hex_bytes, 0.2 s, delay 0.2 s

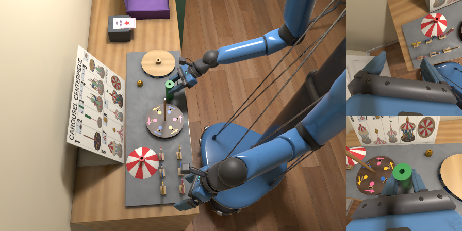R 12 999 668, -76 60 -25, -31 0 95, 39. L 60 871 181, -50 86 -6, 36 27 89, 94. Base. Camera 1090, 2 88 47, 100 -3 0

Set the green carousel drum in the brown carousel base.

9187C074981C80B7DCB2E8C58D489474D8BC8CD6CF800800800
